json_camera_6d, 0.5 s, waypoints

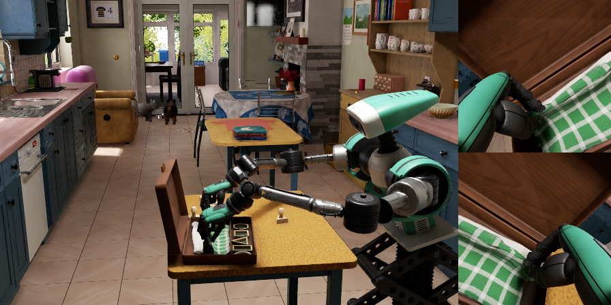R -66 223 1807, -16 98 13, -99 -16 -7, 0, tips 15 41 124, 24 47 125, 6 52 125, -10 43 56, -22 42 51. L -64 272 1616, -17 93 33, 98 18 1, 0, tips 14 -35 124, 24 -49 125, 6 -51 125, -10 -43 56, -22 -42 51. Base. Camera 714, 0 -97 -24
{"right": {"position": [-0.066, 0.223, 1.807], "rotation": [0.046, 0.139, -0.989, -0.986, -0.155, -0.067], "gripper": 0.000, "thumb": [0.015, 0.041, 0.124], "index": [0.024, 0.047, 0.125], "middle": [0.006, 0.052, 0.125], "ring": [-0.010, 0.043, 0.056], "little": [-0.022, 0.042, 0.051]}, "left": {"position": [-0.064, 0.272, 1.616], "rotation": [0.047, -0.328, 0.943, 0.984, 0.179, 0.013], "gripper": 0.000, "thumb": [0.014, -0.035, 0.124], "index": [0.024, -0.049, 0.125], "middle": [0.006, -0.051, 0.125], "ring": [-0.010, -0.043, 0.056], "little": [-0.022, -0.042, 0.051]}, "base": [0.000, 0.000, 0.000]}

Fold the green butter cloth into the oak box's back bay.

{"right": {"position": [-0.098, 0.251, 1.817], "rotation": [0.046, 0.137, -0.990, -0.971, -0.227, -0.077], "gripper": 0.000, "thumb": [0.016, 0.053, 0.119], "index": [0.022, 0.042, 0.123], "middle": [0.006, 0.046, 0.122], "ring": [-0.010, 0.043, 0.056], "little": [-0.021, 0.042, 0.051]}, "left": {"position": [-0.095, 0.301, 1.623], "rotation": [0.048, -0.331, 0.942, 0.968, 0.248, 0.038], "gripper": 0.000, "thumb": [0.016, -0.051, 0.119], "index": [0.021, -0.041, 0.122], "middle": [0.005, -0.045, 0.121], "ring": [-0.010, -0.042, 0.056], "little": [-0.021, -0.041, 0.052]}, "base": [0.000, 0.000, 0.000]}
